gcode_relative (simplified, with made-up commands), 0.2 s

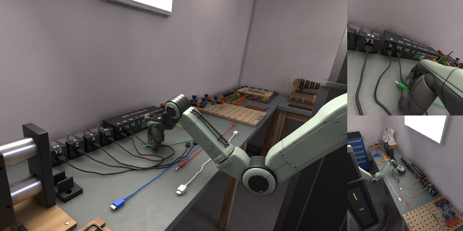R 137 -639 -2, 9 -9 -99, -59 -81 2, 1, tips 23 41 127, 25 69 129, 8 52 86, -14 49 76. Base. Camera 753 -140 425, -79 -52 -33, -57 81 9

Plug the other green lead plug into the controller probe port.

G91 G1 X0.0 Y0.0 Z0.0 A0.0 B0.0 C0.0 S0.0
M100 (thumb) -0.4 1.9 -0.3
M100 (middle) 0.0 0.0 -2.1
M100 (ring) 0.0 -0.2 -1.6
